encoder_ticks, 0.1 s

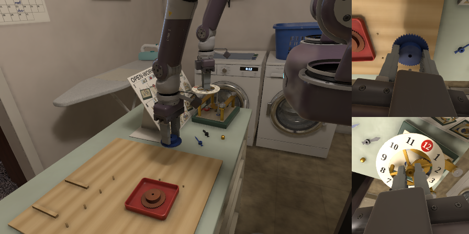R joints 9 39 28 88 0 25 -45, 462 -255 173, 0 0 -100, 59 -81 0, 17. L joints -13 37 49 71 -2 21 7, 449 102 116, 2 1 -100, -13 -99 -1, 40. Torso joints 852. Base. Camera 142 609 478, 44 -78 -44, -88 -46 -6
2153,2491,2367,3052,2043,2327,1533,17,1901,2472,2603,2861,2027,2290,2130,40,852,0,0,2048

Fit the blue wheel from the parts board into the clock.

2153,2491,2367,3051,2044,2327,1533,0,1823,2432,2593,2886,2037,2322,2199,30,852,0,0,2048
